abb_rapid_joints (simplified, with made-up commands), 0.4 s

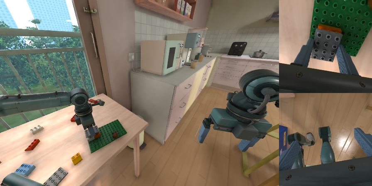R joints 104 54 -88 122 -75 97 -111, 366 -198 168, 0 0 -100, 0 -100 0, 110. L joints 113 74 -121 117 91 -79 0, 384 346 51, 1 1 -100, -66 -75 -1, 46. Torso joints 248. Base. Head 14 29. Camera 118 21 462, 85 20 -49, 23 -97 0
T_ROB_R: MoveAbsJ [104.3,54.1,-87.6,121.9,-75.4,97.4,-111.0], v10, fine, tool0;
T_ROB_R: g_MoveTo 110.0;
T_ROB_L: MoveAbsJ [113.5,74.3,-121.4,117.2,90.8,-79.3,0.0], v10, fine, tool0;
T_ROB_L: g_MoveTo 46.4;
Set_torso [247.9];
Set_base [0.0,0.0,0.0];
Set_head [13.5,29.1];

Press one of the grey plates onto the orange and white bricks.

T_ROB_L: MoveAbsJ [112.8,73.8,-121.5,116.8,90.9,-79.0,0.1], v10, fine, tool0;
T_ROB_L: g_MoveTo 36.5;
Set_base [-0.1,0.1,0.0];
